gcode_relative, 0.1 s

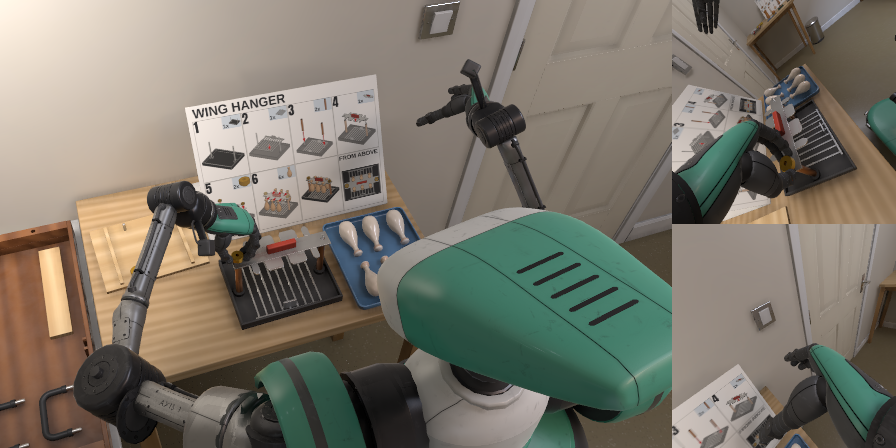R 595 -272 340, 66 40 -64, 51 -86 0, 96, tips 15 -12 123, 21 106 124, 4 106 125, -13 107 122, -28 104 102. L 519 157 132, 1 1 -100, -13 99 1, 17, tips 15 -31 124, 23 -62 125, 6 -63 125, -10 -41 57, -22 -41 52. Base. Camera -262 342 1166, 59 -29 -76, -36 -93 8

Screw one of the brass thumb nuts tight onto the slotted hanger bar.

T2 G91 G1 X-0.3 Y-0.4 Z-0.1 A0.0 B-0.2 C-12.0 S2.0
T2 M100 (ring) 0.2 -1.1 -0.5
